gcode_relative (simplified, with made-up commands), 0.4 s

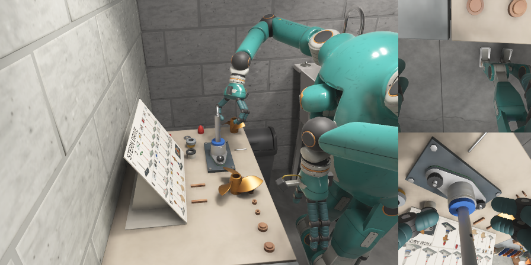R 393 -205 926, 25 38 -89, -72 69 9, 54, tips 0 -36 134, 12 35 135, -12 35 135. L 276 307 907, 0 0 -100, 0 -100 0, 126, tips 0 75 145, 12 -74 147, -12 -74 147. Base. Camera 535 842 1453, -2 -88 -47, -100 5 -5

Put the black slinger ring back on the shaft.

T1 G91 G1 X0.0 Y0.0 Z0.0 A0.0 B0.0 C0.0 S123.6
T1 M100 (thumb) 0.0 -33.2 11.9
T1 M100 (index) 0.0 35.7 10.9
T1 M100 (middle) 0.0 35.9 10.9
